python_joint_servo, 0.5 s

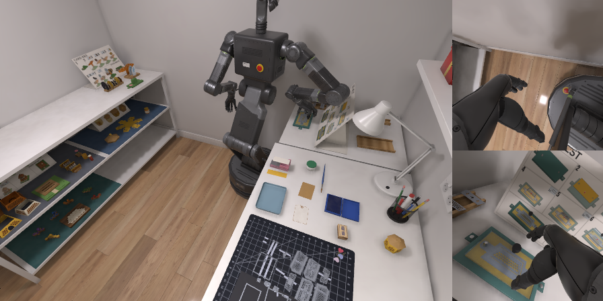R joints -9 61 -71 138 -20 -107 149, 132 -307 828, 17 1 -98, 37 -93 6, 94, tips 15 -8 124, 23 101 125, 7 102 125, -10 40 66, -21 39 59. L joints -43 6 12 113 6 -72 56, 68 298 688, -29 -45 -85, -34 -78 53, 96, tips 15 12 123, 21 -106 124, 4 -106 125, -13 -107 122, -28 -104 102. Torso joints 394. Base. Camera -1214 -748 1710, 55 50 -67, 63 -77 -6
right.servo_j([-0.149, 1.065, -1.242, 2.402, -0.356, -1.863, 2.602])
right.gripper.move(0.094)
right.move_thumb(0.015, -0.008, 0.124)
right.move_index(0.023, 0.101, 0.125)
right.move_middle(0.007, 0.102, 0.125)
right.move_ring(-0.010, 0.040, 0.066)
right.move_little(-0.021, 0.039, 0.059)
left.servo_j([-0.751, 0.101, 0.215, 1.971, 0.111, -1.265, 0.979])
left.gripper.move(0.096)
left.move_thumb(0.015, 0.012, 0.123)
left.move_index(0.021, -0.106, 0.124)
left.move_middle(0.004, -0.106, 0.125)
left.move_ring(-0.013, -0.107, 0.122)
left.move_little(-0.028, -0.104, 0.102)
torso.move(0.394)
base.move(0.000, 0.000, 0.000)

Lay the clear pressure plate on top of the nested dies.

right.servo_j([-0.472, 1.171, -1.233, 2.408, -0.833, -1.814, 2.664])
right.move_thumb(0.015, -0.007, 0.124)
right.move_little(-0.022, 0.039, 0.059)
left.servo_j([-0.749, 0.101, 0.215, 1.972, 0.111, -1.268, 0.980])
